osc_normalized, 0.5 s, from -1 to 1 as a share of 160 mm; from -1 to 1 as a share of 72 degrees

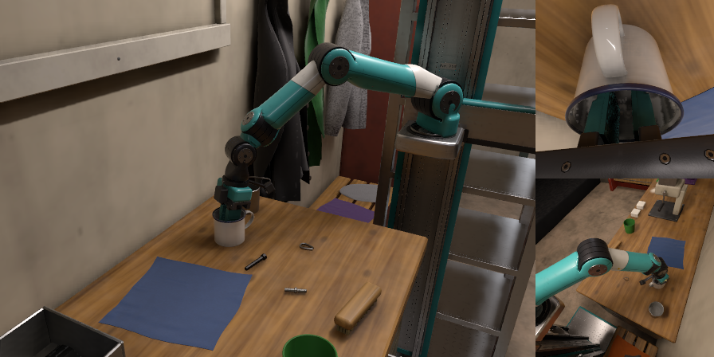R 675 -514 61, 18 -10 -98, 48 88 0, 16. Camera 1586 52 671, -81 -41 -42, -45 89 2

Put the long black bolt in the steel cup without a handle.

[0.064, 0.143, 0.349, 0.060, -0.081, -0.311, 0.67]
